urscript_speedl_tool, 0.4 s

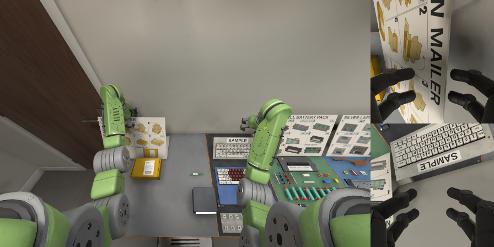R 360 527 432, 16 88 44, -94 0 33, 46, tips 18 -31 147, 18 31 147, -18 31 146, -18 -30 147. L -335 581 528, 1 98 21, 3 -21 98, 47, tips 18 32 131, 18 -32 131, -18 -32 130, -18 32 131. Base. Camera 816, 0 75 66, 100 0 0

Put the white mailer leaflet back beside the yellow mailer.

speedl(in_tool([0.000, 0.000, 0.000, 0.00, 0.00, 0.00]), a=5) # right
rq_move(163) # right
set_thumb([0.000, 0.000, 0.000]) # right
set_index([0.000, 0.000, 0.000]) # right
set_middle([0.000, 0.000, 0.000]) # right
set_ring([0.000, 0.000, 0.000]) # right
speedl(in_tool([0.003, 0.000, -0.001, 0.00, 0.00, 0.00]), a=5) # left
rq_move(171) # left
set_thumb([0.000, -0.010, 0.000]) # left
set_index([0.000, 0.013, 0.001]) # left
set_middle([0.000, 0.013, 0.003]) # left
set_ring([0.000, -0.011, 0.002]) # left
set_base([0.000, 0.000, 0.000])
